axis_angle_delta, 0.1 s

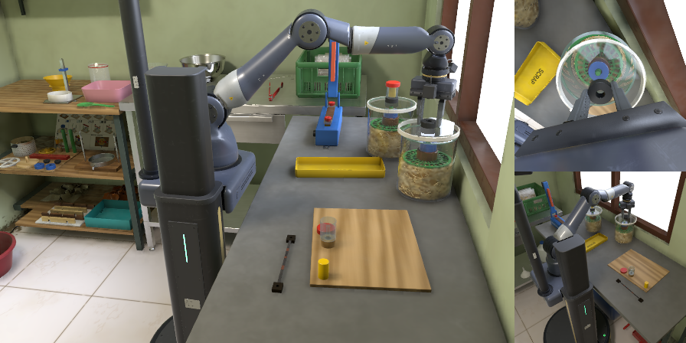R 130 -624 228, 1 1 -100, -32 -95 -1, 40. Base. Camera -1236 -492 681, 88 24 -41, 25 -97 -5

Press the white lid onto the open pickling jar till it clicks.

position: -0.1 0.0 0.0; gripper: 3.0
base: 0.0 0.0 0.0
